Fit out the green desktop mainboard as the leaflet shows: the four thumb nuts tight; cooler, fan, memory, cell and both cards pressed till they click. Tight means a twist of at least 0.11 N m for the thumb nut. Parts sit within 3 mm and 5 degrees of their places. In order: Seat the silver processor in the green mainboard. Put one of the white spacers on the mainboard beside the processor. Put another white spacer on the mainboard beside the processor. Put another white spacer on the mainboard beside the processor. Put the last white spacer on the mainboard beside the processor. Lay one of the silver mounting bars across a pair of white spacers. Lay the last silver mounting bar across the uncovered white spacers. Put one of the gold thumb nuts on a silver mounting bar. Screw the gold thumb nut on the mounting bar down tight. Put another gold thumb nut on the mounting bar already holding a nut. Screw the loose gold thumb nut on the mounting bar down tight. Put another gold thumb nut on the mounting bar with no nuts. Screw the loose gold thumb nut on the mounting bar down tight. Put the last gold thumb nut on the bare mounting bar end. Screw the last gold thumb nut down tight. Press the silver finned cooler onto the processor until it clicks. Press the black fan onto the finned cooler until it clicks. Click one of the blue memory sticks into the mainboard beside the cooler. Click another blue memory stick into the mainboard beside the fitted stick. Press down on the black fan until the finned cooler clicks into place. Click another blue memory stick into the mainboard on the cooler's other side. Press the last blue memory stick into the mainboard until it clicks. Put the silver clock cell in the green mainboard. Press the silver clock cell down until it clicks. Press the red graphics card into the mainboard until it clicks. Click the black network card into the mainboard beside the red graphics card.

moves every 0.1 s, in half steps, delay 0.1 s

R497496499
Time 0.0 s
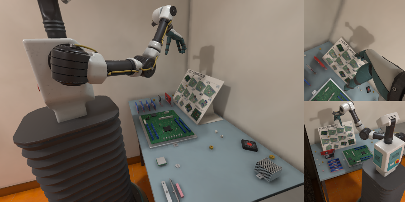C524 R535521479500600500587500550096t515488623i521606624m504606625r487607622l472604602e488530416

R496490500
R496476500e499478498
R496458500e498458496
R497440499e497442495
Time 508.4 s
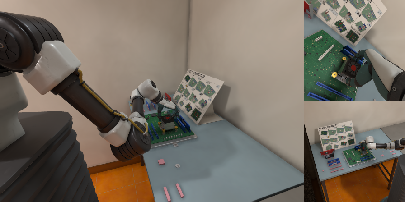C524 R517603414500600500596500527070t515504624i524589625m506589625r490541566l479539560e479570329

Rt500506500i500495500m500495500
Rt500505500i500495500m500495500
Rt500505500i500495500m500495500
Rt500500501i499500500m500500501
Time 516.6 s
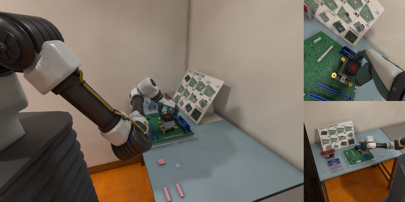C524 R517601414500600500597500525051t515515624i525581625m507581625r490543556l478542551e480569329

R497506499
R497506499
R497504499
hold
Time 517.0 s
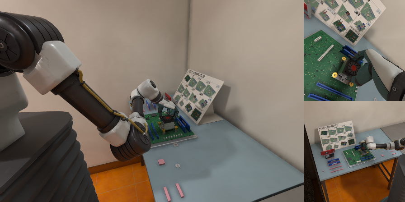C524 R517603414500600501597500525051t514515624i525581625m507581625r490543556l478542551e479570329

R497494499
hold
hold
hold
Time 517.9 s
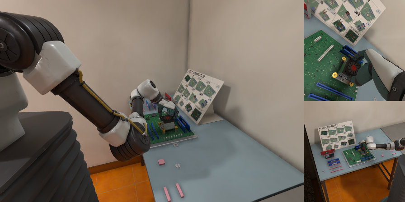C524 R517603414501600500597499524051t514515624i525581625m507581625r490543556l478542551e479570329

R499512498
R499514498
R499518498
R497522499
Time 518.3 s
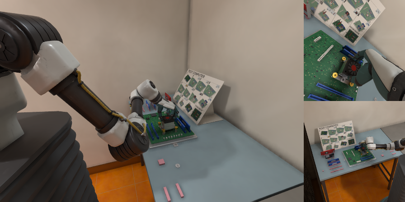C524 R517603414501600501597499524051t514515624i525581625m507581625r490543556l478542551e478570329

R496526497
hold
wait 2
R496516497
R497506499
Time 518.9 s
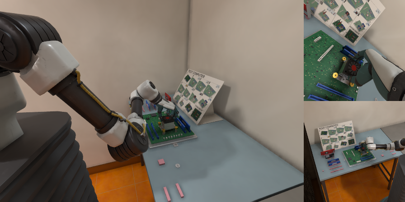C524 R517604414501600501597498524051t514515624i525581625m507581625r490543556l478542551e478570329

R499498498
R499492498
R497492499
R497492499
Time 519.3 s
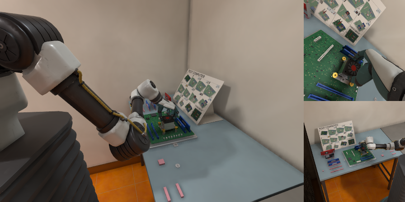C524 R517603414500600500597500524051t514515624i525581625m507581625r490543556l478542551e478570329

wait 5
Rt502525495i498487498m499488497
Rt501500500i500499500m500499500
Rt500498500i500502500m500502500
Rt500496500i500504500m500504500
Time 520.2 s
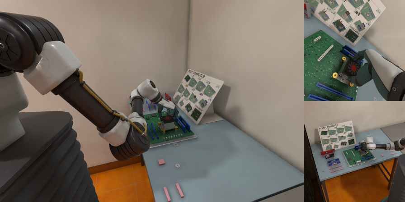C524 R517603414500600500597500524053t514514624i524581625m507582625r490543556l478542551e478570329

Rt500489499i500510500m500510500r500499502l500499501
Rt501490500r500499504l501498505
Rt501496500i499502500m500502500l500499503
Rt501502501i499497500m500496500r500499506l501499505
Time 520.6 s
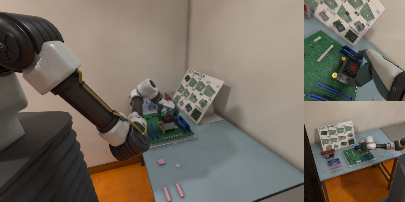C524 R517602414501600500597499524072t514504624i525591625m507591625r490542558l478541553e478570329

Rl501499504
Rt500502500r500499504
Rr500500502l500500502
Rr500500502l500500501
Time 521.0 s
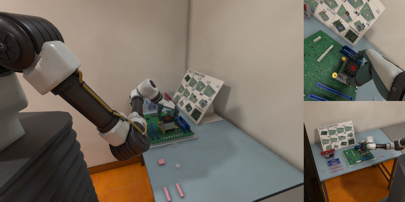C524 R517603414501600500597499524067t515506624i524588625m507587625r490541564l479539558e478570329

R498498501
hold
R498488501
R497474499
R497456499t500513500i500489500m500488500
R497446499i500488500
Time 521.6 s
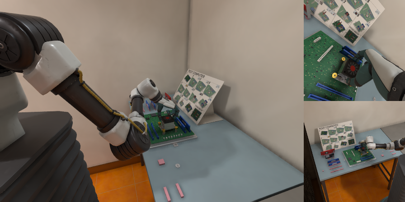C524 R517601414501600500597499524067t515506624i524588625m507587625r490541566l478539559e479570330

R498452501t500512500i500489500m500488500
Rt500510500i500488500m500487500
R497492499t500509500i500487500m500488500
Rt500509500i500494500m500494500
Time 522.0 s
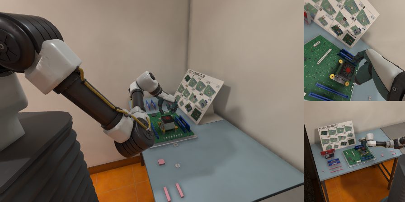C524 R517593414501600500597499524037t515521624i524573626m507572626r490541566l478539559e482568331

R497496499t500503500i500495500m500496500
Rt500503500
Rt500502499i500497499m499497499
Rt500503500i500499500m500499500
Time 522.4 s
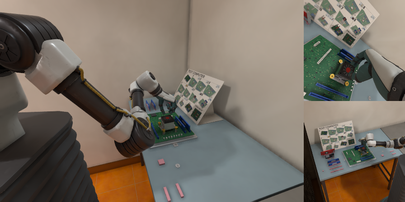C524 R517593414501600500597499524021t515528624i524564626m507563626r490541566l478539559e482568331

Rt500506499i499496499m500497499r500500499 B505501502
Rt501512497i499493499m500494498r500500497l501500497 B513503505
Rt499500500i500501500m500501500r500499500l501500500 B523505509
Rt499496501r500500501 B531507513
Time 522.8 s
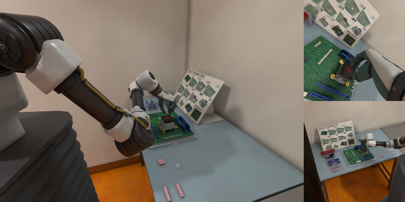C524 R516593416500600501597499524010t516535623i523559625m506560625r490541565l479539558e482568333

Rr500500502l500500502 B538508516
B544510518
B547510519
B550511520
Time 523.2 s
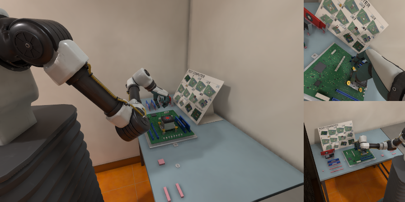C524 R509593437501600500596499528017t515531624i524563625m507563625r490540566l479539559e478568352

B548511520
B545510518
B541509517
B536508514
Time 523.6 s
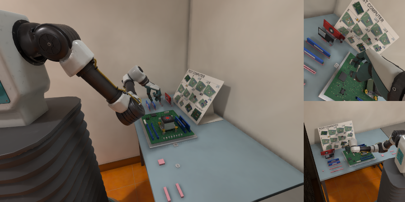C524 R498593463501600500594499534017t515531624i524563625m507563625r490540566l479539560e472568376

B527506511
B518504507
hold
hold
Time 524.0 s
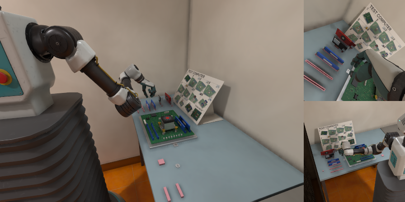C524 R491593479501600500593499537017t515531624i524563625m507563625r490540566l479539560e469567391

hold
hold
hold
hold
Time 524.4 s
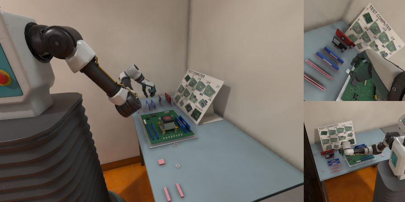C524 R491593478501600500593499537017t515531624i524563625m507563625r490540566l479539560e468567391

hold
hold
hold
R494510516501504497500
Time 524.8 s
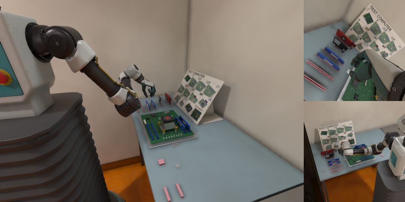C524 R491593479501600500593499537017t515531624i524563625m507563625r490540566l479539560e468568391

R491524537501508497500
R484540563502510495500
R483548575504512494500
R481554576503514492500
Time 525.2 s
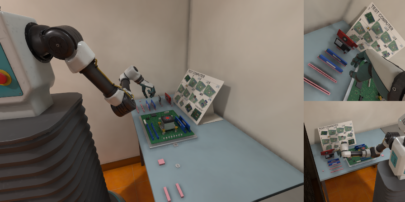C524 R490597485502600501594498533017t515531624i524563625m507563625r490540566l479539560e460570398

R484552568503512492500
R488544544502508495500
R492538521503506496500
R498520505
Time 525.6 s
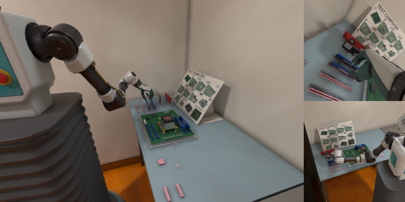C524 R487608498506600501596494526017t515531624i524563625m507563625r490540566l479539560e446570411

R498506501
hold
hold
hold
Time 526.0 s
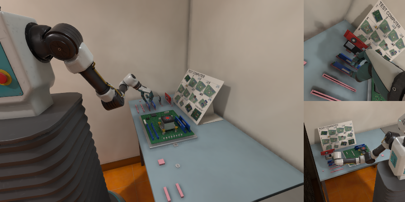C524 R487611499507600502597493524017t515531624i524563625m507563625r490540566l479539560e445570412

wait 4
R500496496
hold
hold
hold
R497512499
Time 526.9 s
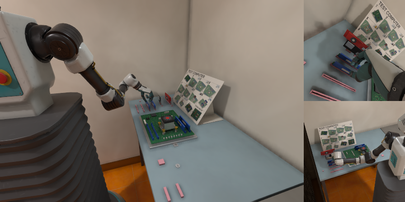C524 R487611499507600502597493524017t515531624i524563625m507563625r490540566l479539560e445570412

R496528500
R496532500
R497524499
hold
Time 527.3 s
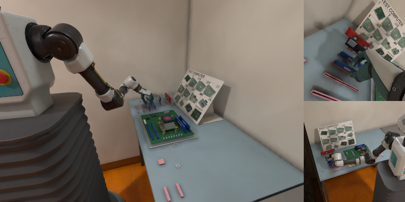C524 R487616499507600502597493524017t515531624i524563625m507563625r490540566l479539560e444570412

hold
R497498499
Rt500505500i500495500m500495500
hold
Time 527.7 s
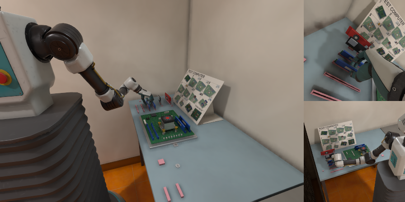C524 R487618499507600502597493524017t515531624i524563625m507563625r490540566l479539560e444570412

Ri500495500m500495500
Rt500504500i500495500m500495500
Rt500504500i500495500m500495500
Rt501500500i500494500m500497500
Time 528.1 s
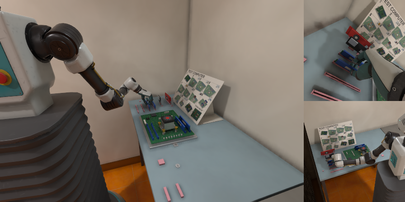C524 R487618499507600502597493524005t515536624i524556626m507556626r490540566l479539560e444570412

Rt501503499i500498499m500498499
Rt501511496i499496498m499496497r500500498l500500498
Rt502518494i498495497m499493496r500500497
Rt502518493i498493497r500500497l501500497
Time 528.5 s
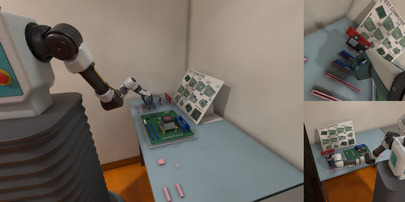C524 R487618499507600502597493524003t515537624i524555625m506555625r490540565l478539558e444570412

Rt502517494i498492497m499492496r500500497
Rr500500497l501501498
Rr500500497l501501498
Rm500492496r500500497l500500498
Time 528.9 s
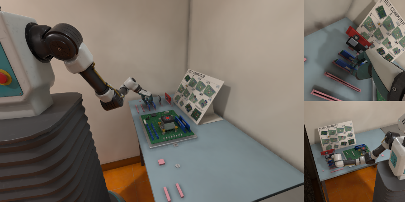C524 R487618499507600502597493524002t515538624i523555625m506555625r490540561l479540555e444570412

Rl500500498
R498492496r500501497l500500498
R498480496
R497466493r500501498l500501498
R485458474500494500500
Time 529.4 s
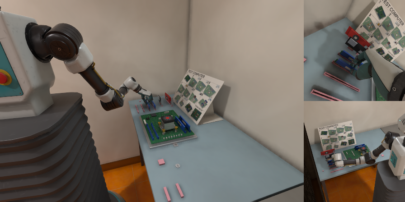C524 R487616499507600502597493524002t515538624i523555625m506555625r490541558l479540552e444570412

R472458447500488500500
R459466420500484500500t501516494r500501499l500501499
R452472403500482500500
R445480395498480501500
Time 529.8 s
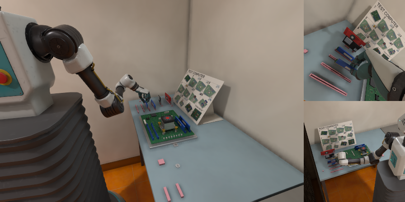C524 R481609488507600503595492532002t515538624i523555625m506555625r490542556l478542551e446574402

R444482396498480501500
R444486398498482501500
R447490403500482500500
R456492417500484500500
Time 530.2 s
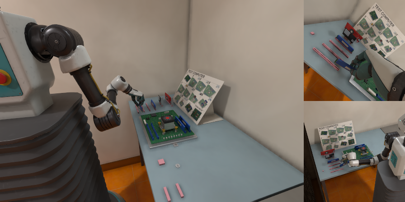C524 R471606468507600503590493543002t515538624i523555625m506555625r490542556l478542551e445579380

R465494437498488501500
R481496465498494501500
hold
hold
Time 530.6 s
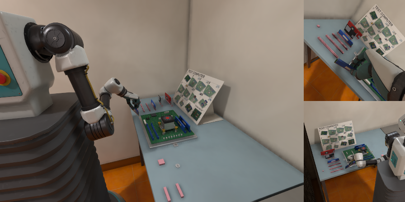C524 R465605457506600504586493550002t515538624i523555625m506555625r490542556l478542551e442579366

hold
hold
hold
hold
R495500503
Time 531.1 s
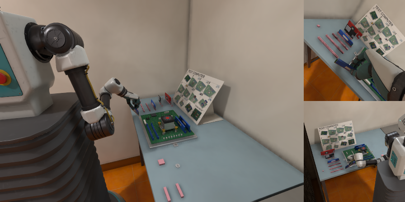C524 R465605458506600504586493550002t515538624i523555625m506555625r490542556l478542551e442579365

hold
hold
hold
B499500499
B494498490
